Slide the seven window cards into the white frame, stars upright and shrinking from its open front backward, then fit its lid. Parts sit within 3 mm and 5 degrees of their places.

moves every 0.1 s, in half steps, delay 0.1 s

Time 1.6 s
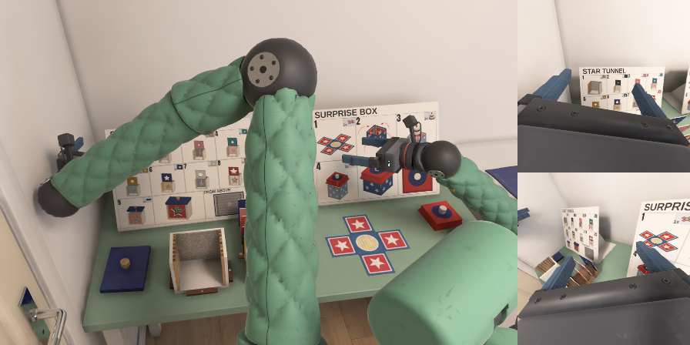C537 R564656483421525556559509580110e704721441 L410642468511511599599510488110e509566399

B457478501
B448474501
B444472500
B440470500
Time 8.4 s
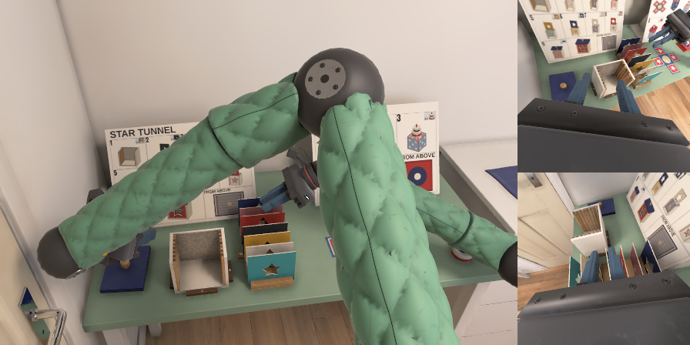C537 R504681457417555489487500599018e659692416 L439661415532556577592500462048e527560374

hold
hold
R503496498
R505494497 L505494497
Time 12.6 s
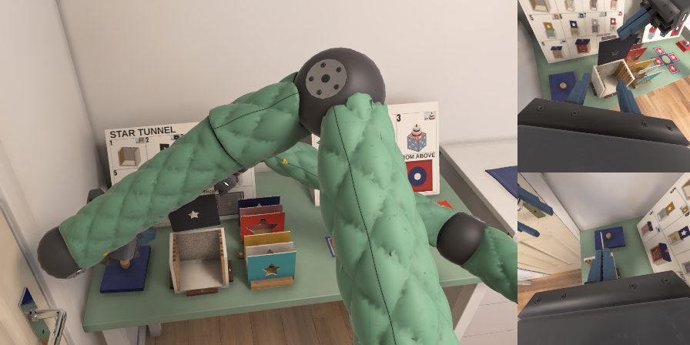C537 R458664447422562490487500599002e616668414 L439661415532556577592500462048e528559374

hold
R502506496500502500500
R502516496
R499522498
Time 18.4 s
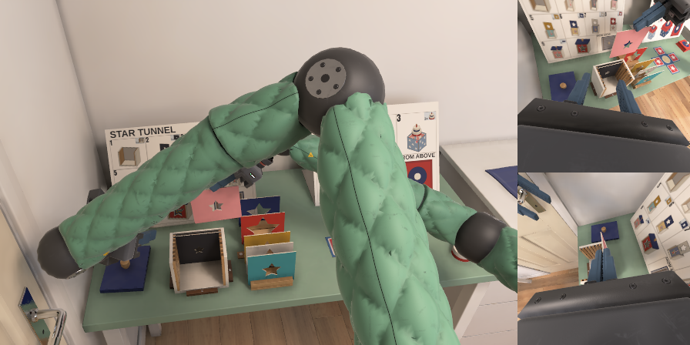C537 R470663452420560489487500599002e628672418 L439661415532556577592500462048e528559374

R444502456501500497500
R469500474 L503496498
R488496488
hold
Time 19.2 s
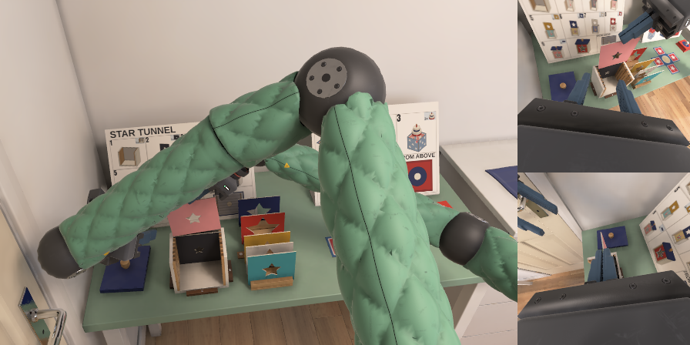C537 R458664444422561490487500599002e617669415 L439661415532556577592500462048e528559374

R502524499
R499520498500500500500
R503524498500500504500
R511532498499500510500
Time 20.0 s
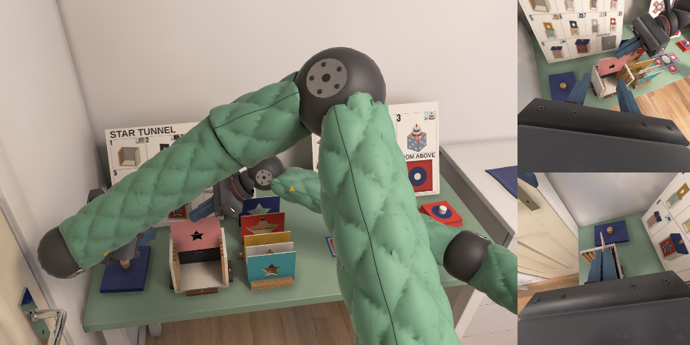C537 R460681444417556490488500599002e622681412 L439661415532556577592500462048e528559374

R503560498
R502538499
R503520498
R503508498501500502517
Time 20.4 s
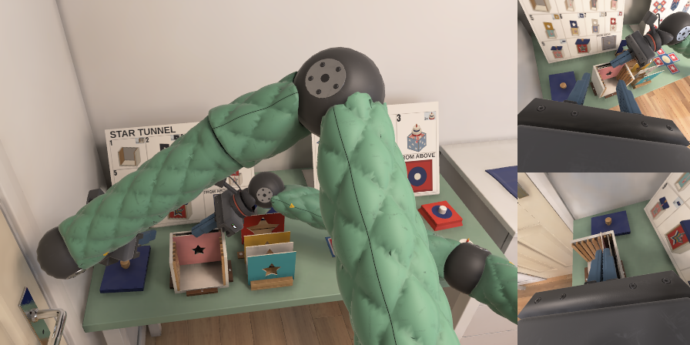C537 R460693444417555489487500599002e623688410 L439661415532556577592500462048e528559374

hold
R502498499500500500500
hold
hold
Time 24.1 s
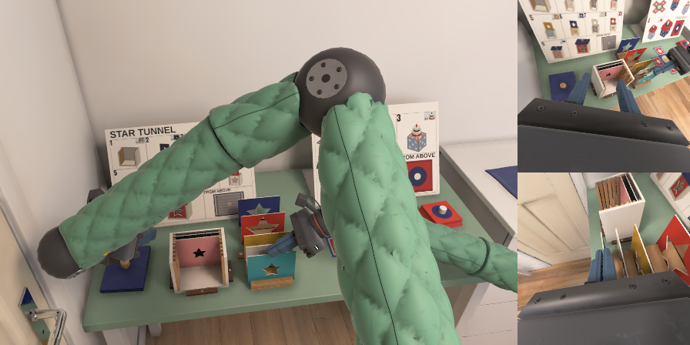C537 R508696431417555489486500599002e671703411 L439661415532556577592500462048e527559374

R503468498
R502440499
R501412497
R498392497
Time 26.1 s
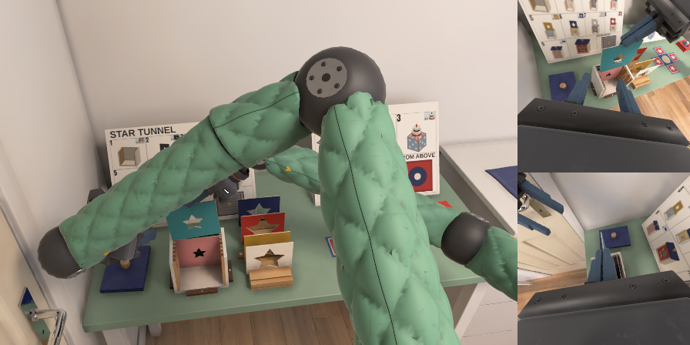C537 R459664440422561490487500599002e618669415 L439661415532556577592500462048e528559374

R503502498502500499500
R503514498503498501500
R502520499503498501500
R499522498
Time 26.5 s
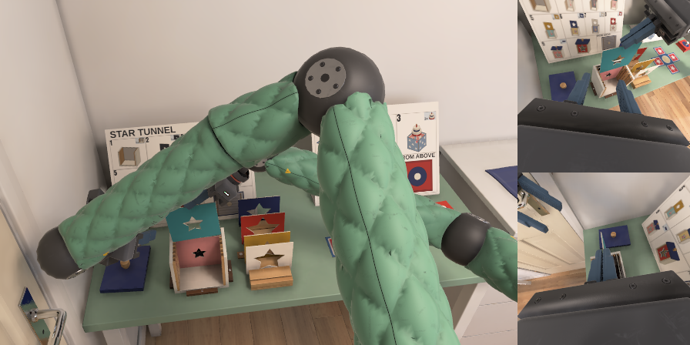C537 R459666440422561490486498599002e618669415 L439661415532556577592500462048e528559374

R501520497501500502500
R509526499500500507500
R514538501500500512500
R514556501498500513500
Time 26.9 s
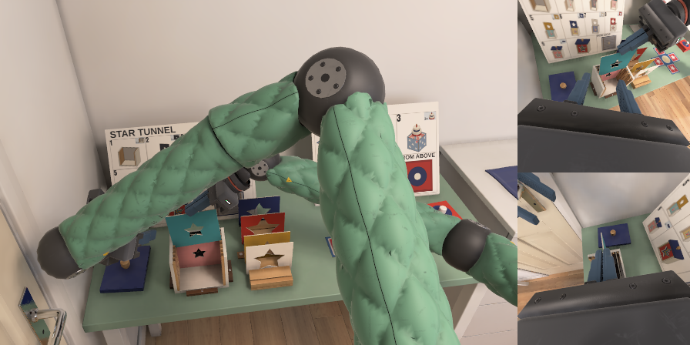C537 R459672441420559490486498599002e620674414 L439661415532556577592500462048e528559374

R511570498499500510500
R507576500
R503568498
R503552498e492538482
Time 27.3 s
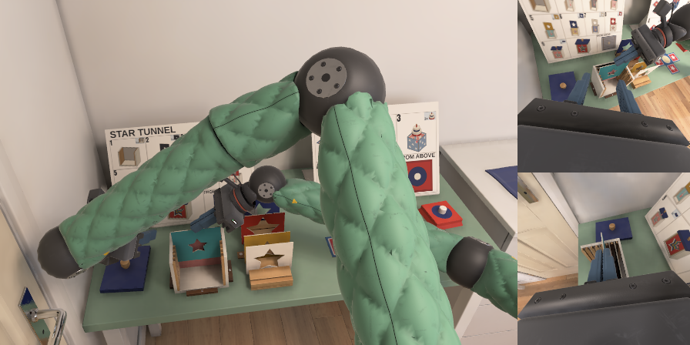C537 R461687441417555490486498599002e624685412 L439661415532556577592500462048e528559374

R503536498
R503516498
R503502498500500500517
hold
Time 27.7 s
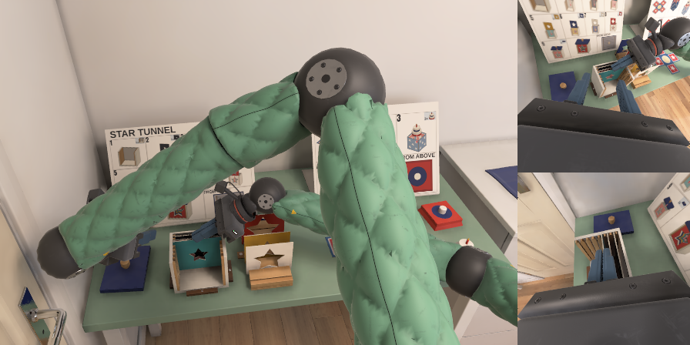C537 R461694441417555490486498599002e625691410 L439661415532556577592500462048e528559374

hold
hold
hold
hold
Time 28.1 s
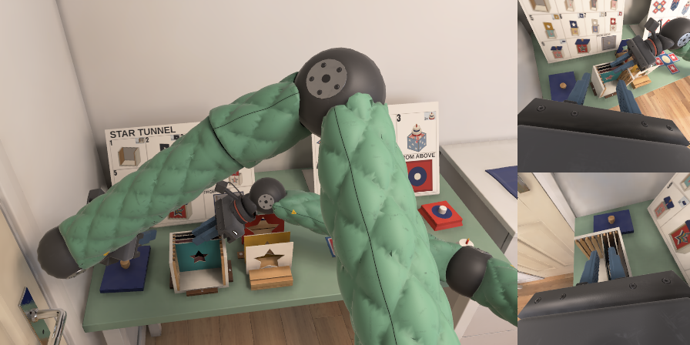C537 R461694441417555490486498599019e625691410 L439661415532556577592500462048e528559374

R512484500
R526470501
R557464506
R585466511498500501500
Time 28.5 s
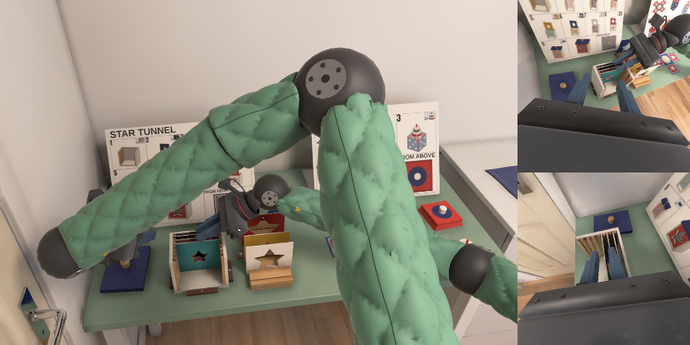C537 R464691441417555490486498599019e627690411 L439661415532556577592500462048e528559374

R608478518
R612488518
R615496518
R613500515497500499500
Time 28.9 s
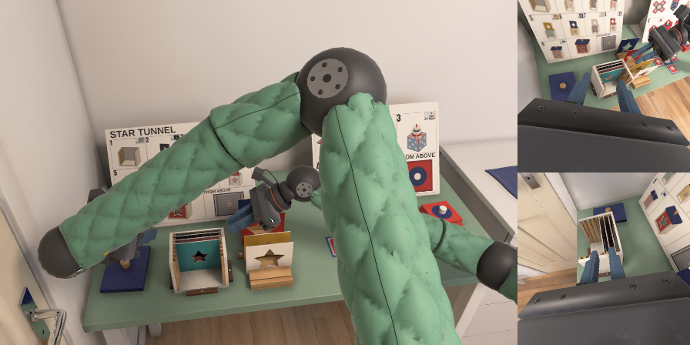C537 R485687445417554490487498599019e644692414 L439661415532556577592500462048e528559374

R601516515
R587534514
R553542508
R520536502
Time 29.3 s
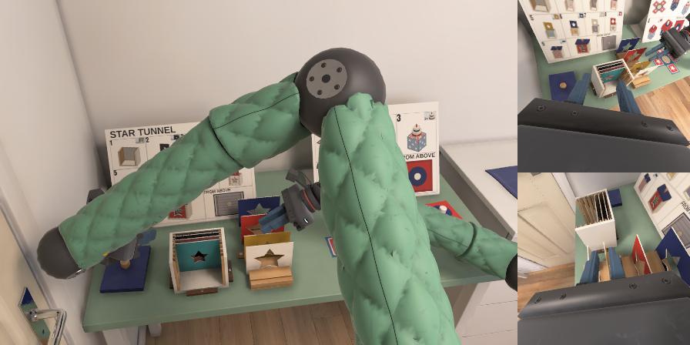C537 R504692448417555490487499599019e663696414 L439661415532556577592500462048e527560374

R502522496
hold
hold
R504496500
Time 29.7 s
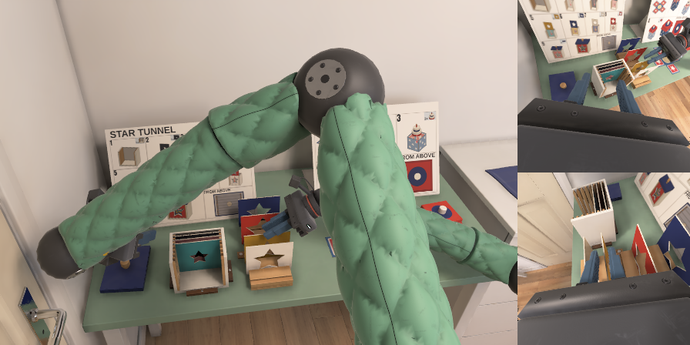C537 R505696448417555489487500599019e666699413 L439661415532556577592500462048e527560374

hold
hold
R502496499500500500482
hold
hold
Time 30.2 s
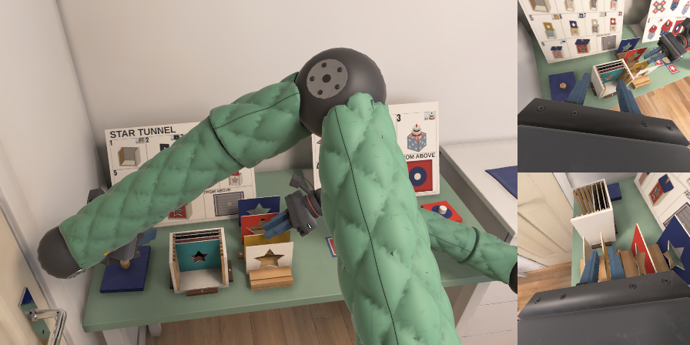C537 R505696448417555489487500599019e666699413 L439661415532556577592500462048e527560374

hold
hold
hold
R502488496
R502470496
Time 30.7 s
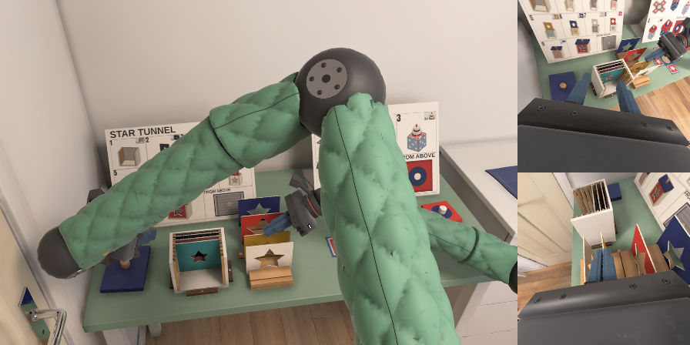C537 R505696448417555489487500599002e666699413 L439661415532556577592500462048e527560374

R502442499
R502414499e480468514
R498396497
R494390494
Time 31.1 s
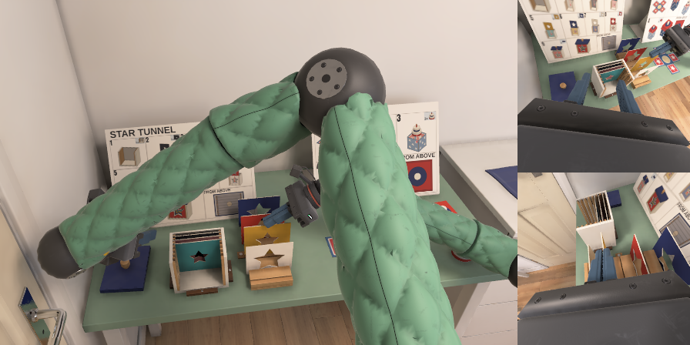C537 R505686448417555489487500599002e665694415 L439661415532556577592500462048e527559374

R476396491
R450410485499500498500
R423432480501500497500
R409466475501500495500
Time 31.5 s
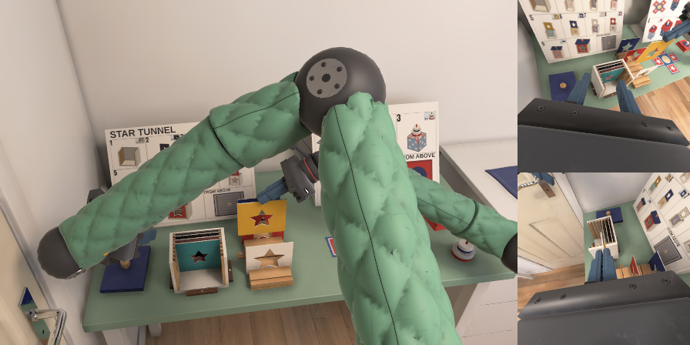C537 R500665447417555489487500599002e657682419 L439661415532556577592500462048e527559374

R400488472501500495500
R396498473501500495500
R398504472501500495500
R398504472501502495500
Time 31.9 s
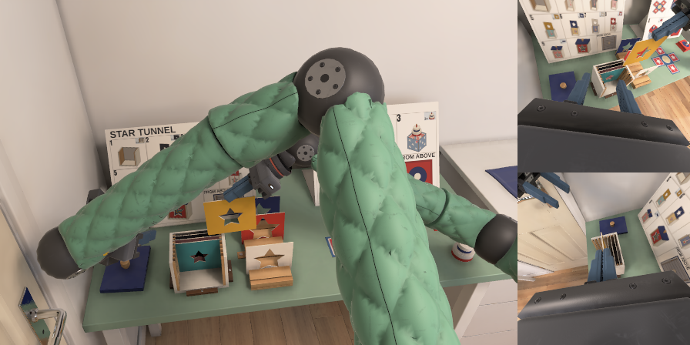C537 R479662442420558489486500599002e638674419 L439661415532556577592500462048e527559374

R414504476502502496500
R439500482
R466500490502500499500
hold
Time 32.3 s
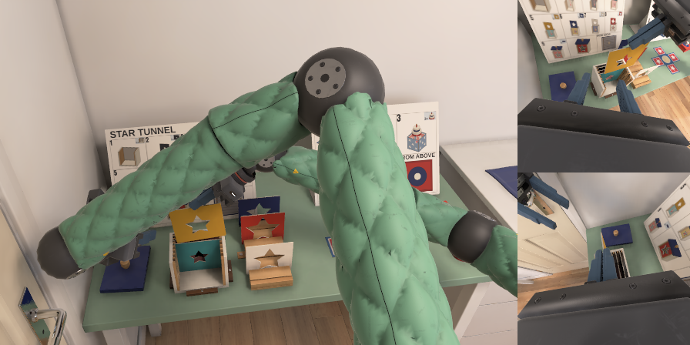C537 R461663437422561490487500599002e621669416 L439661415532556577592500462048e528559374

hold
hold
hold
R502508499e486514492
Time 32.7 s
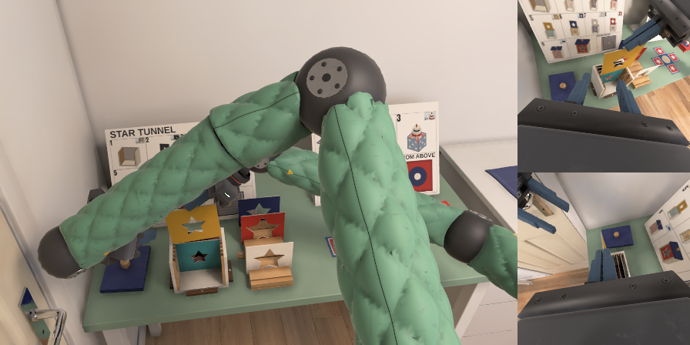C537 R459664437422561490487499599002e619668416 L439661415532556577592500462048e528559374

R502518499e489522490
R502522499e487524489
R501520497e489520490
R503524498499500505500
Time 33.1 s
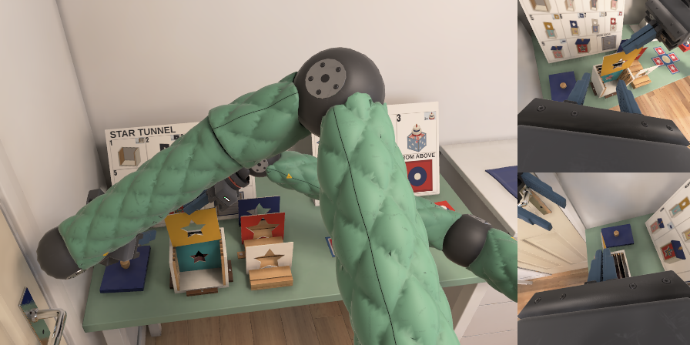C537 R459667437422561490487499599002e619671415 L439661415532556577592500462048e528559374

R512532500499500510500
R517550502497500511500
R514562501499500510500
R509574499500500507500
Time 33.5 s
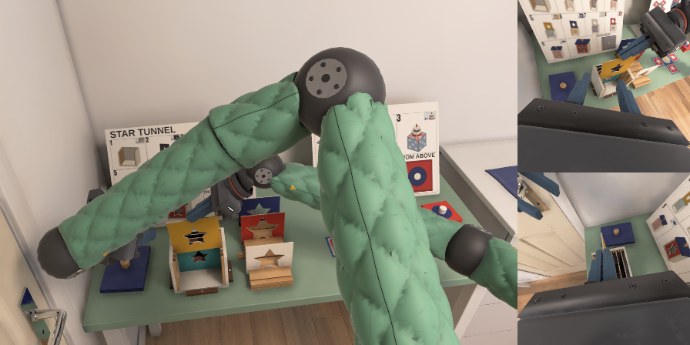C537 R460675437419557489487500599002e623679414 L439661415532556577592500462048e528559374

R506574499
R503564498
R503544498
R503522498
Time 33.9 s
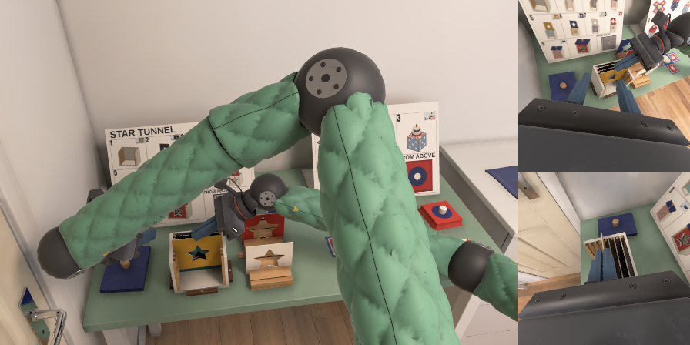C537 R461690438417555489486500599002e626689411 L439661415532556577592500462048e528559374

R503510498500500500517
hold
hold
hold
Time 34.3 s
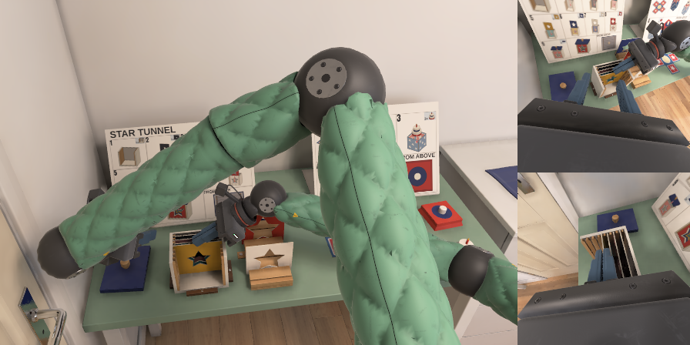C537 R461694438417555489486500599009e626691410 L439661415532556577592500462048e528559374

hold
hold
R511484498
R523472503
R541464522
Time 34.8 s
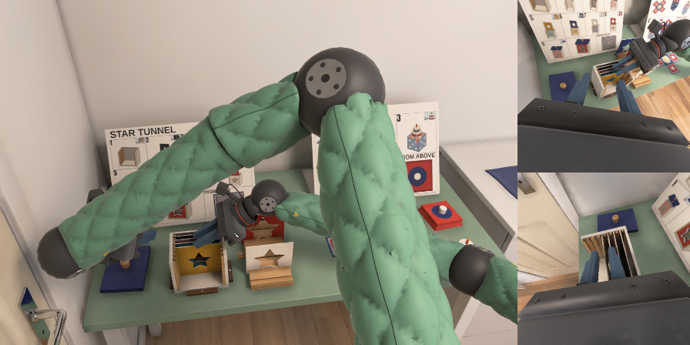C537 R462692438417555489487500599019e626690410 L439661415532556577592500462048e528559374

R557466543
R568474565
R568488576
R566496584
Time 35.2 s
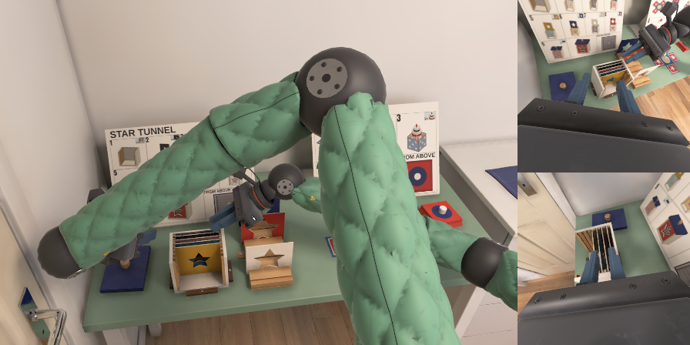C537 R474687448417555489487500599019e634688414 L439661415532556577592500462048e528559374

R565498583
R566496582
R569494582
R566496582e508498502
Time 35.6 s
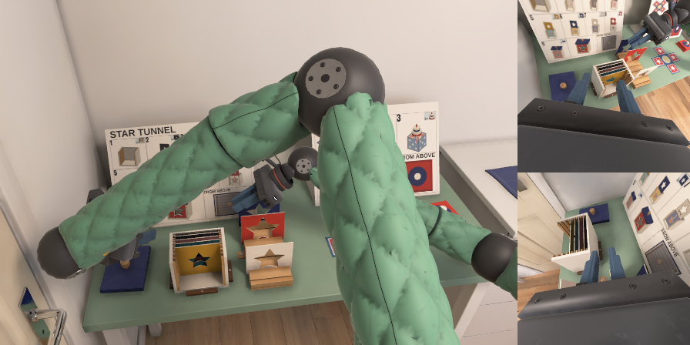C537 R487687465417555489486500599019e642687416 L439661415532556577592500462048e527559374

R566500582
R555518567
R544534555
R524542530
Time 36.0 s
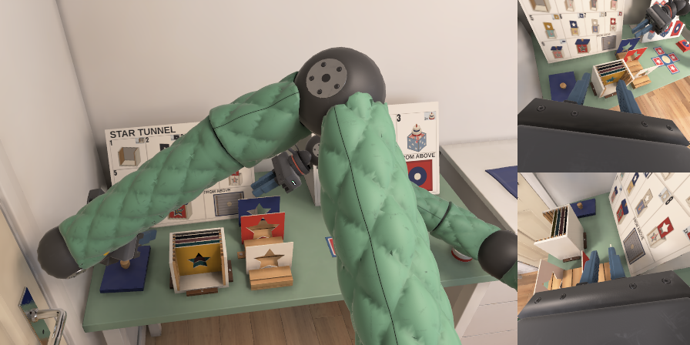C537 R499690481417555489486500599019e647686417 L439661415532556577592500462048e527559374

R511534510
R503516498500500500500
hold
hold
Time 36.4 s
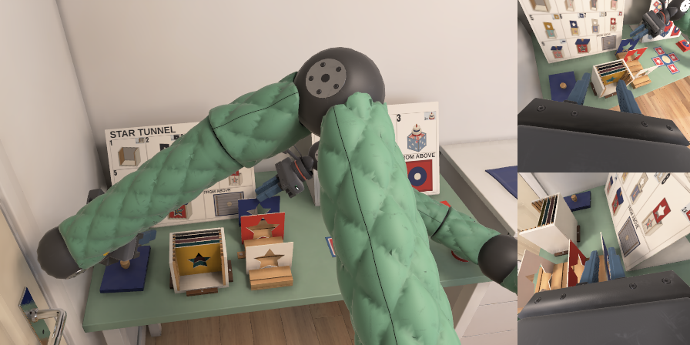C537 R501696484417555488486500599019e647689416 L439661415532556577592500462048e527559374

hold
R503498498
R503500498500502500482
hold
hold
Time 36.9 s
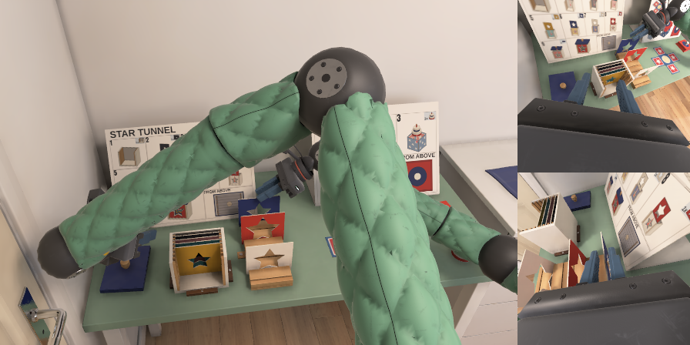C537 R501696484417555489487500599013e648689416 L439661415532556577592500462048e527559374

hold
R502492499
R503476498
R503454498
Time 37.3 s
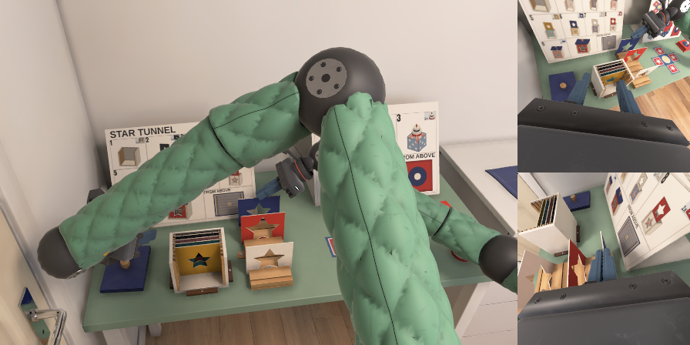C537 R501696484417555489487500599002e648689416 L439661415532556577592500462048e527559374

R503422498
R501396497
R497382490
R489384481
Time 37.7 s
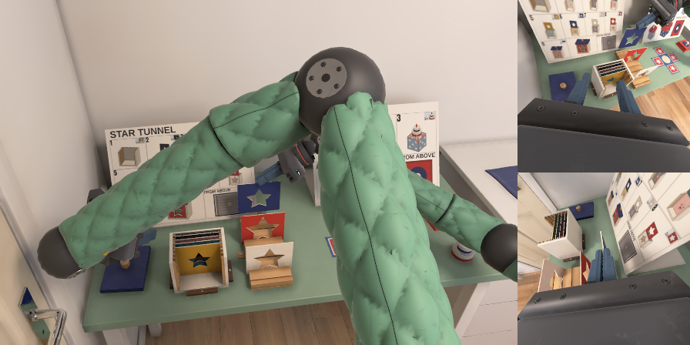C537 R501680484417555489487500599002e648682419 L439661415532556577592500462048e527559374

R471404459
R452426438501500497500
R437458421
R430482411500500496500e446496490
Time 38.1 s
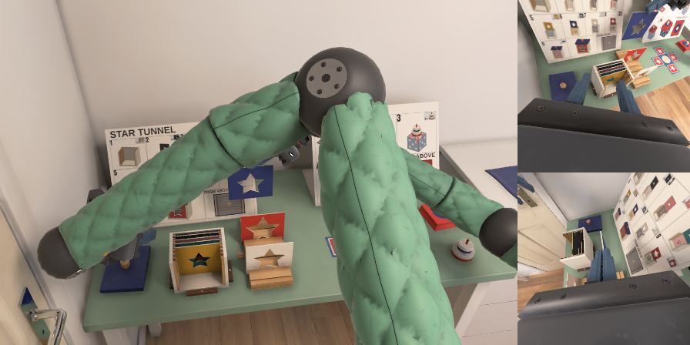C537 R493662474418556489487500599002e644672421 L439661415532556577592500462048e527559374

R429500407500500496500e442504488
R429502407501498495500e441502486
R431502410
R430502409501500497500
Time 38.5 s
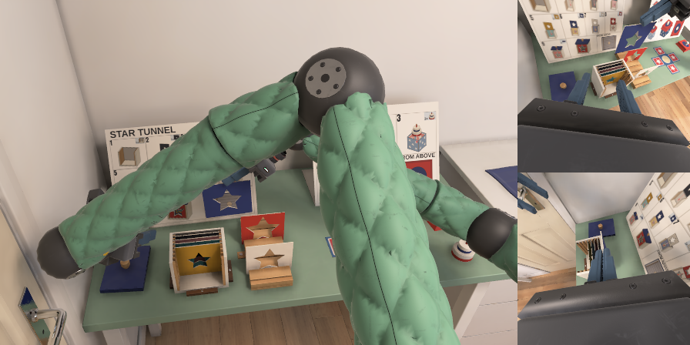C537 R478662456420559489487500599002e636671420 L439661415532556577592500462048e527559374

R430504409500500496500
R432502412501500495500
R448502431
R467498455
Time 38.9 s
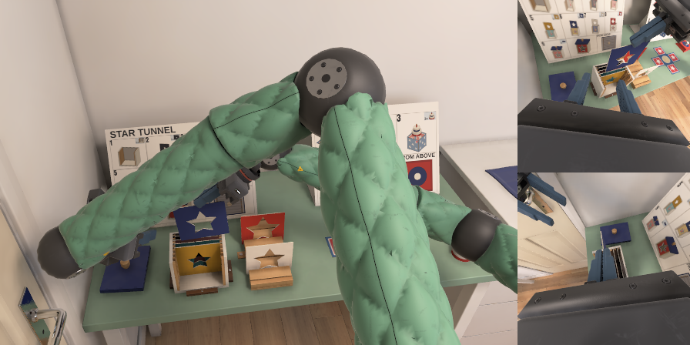C537 R463664438422561490487500599002e625669417 L439661415532556577592500462048e528559374

R486496476500500500500
R497494490
R503496498
hold
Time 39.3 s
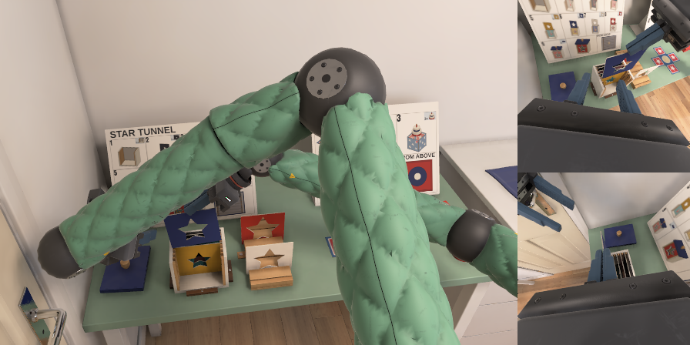C537 R460664434422562490487500599002e621668416 L439661415532556577592500462048e528559374

R503498498
R503506498
R504516500
R502520499
R499522498
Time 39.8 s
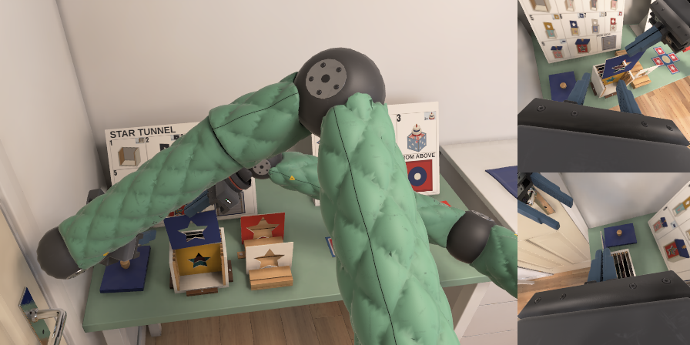C537 R460666434422561490487500599002e621669416 L439661415532556577592500462048e528559374

R505526497499500505500
R511534498499500510500
R514548501497500511500
R514562501499500510500
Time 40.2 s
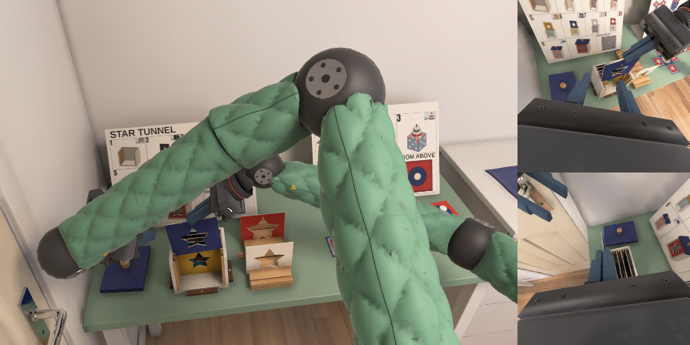C537 R460672434420559489487500599002e624675415 L439661415532556577592500462048e528559374

R511574498500500507500
R506576499500500504500
R503560498e494546478
R503542498
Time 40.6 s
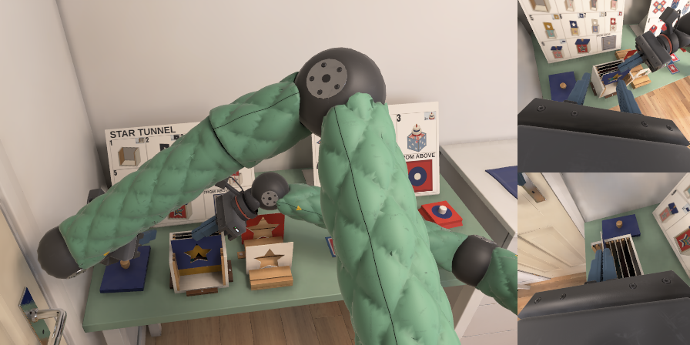C537 R462687434417555489487500599002e628686413 L439661415532556577592500462048e528559374

R502522496
R502508499500500500517
hold
hold
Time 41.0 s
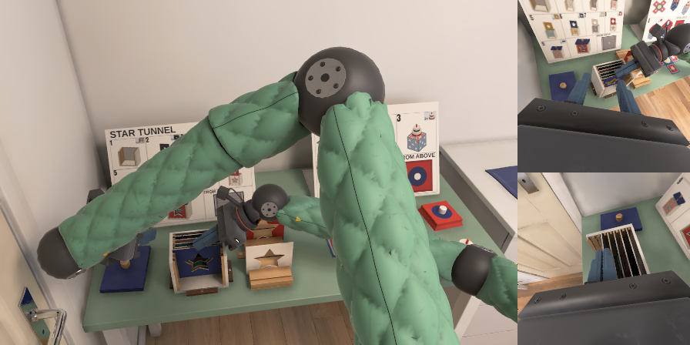C537 R462694434417554489487500599002e628691411 L439661415532556577592500462048e528559374

R503496498
hold
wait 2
R512484500
R526470501
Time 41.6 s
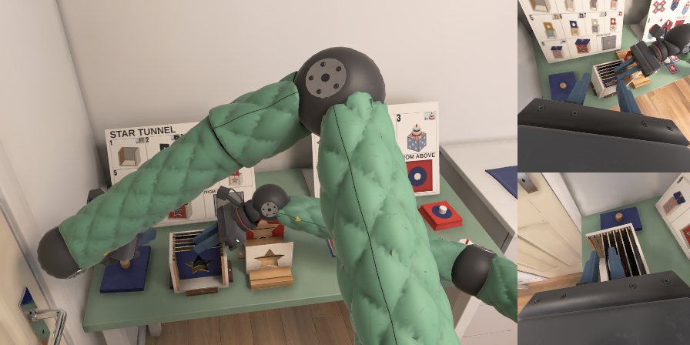C537 R462694434417554489487500599019e628691411 L439661415532556577592500462048e528559374

R556464504
R584466504
R607478509
R612488509
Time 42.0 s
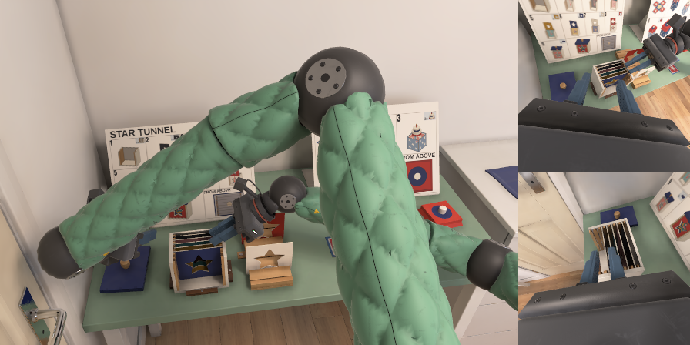C537 R475688436417554489487500599019e637690414 L439661415532556577592500462048e528559374

R617498510
R614502510
R602516508
R585532506
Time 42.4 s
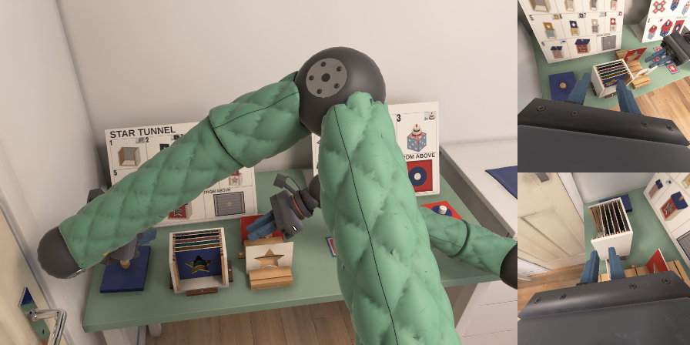C537 R498688438417554489487500599019e659693415 L439661415532556577592500462048e527559374

R552542502
R522538501
R503522498
hold
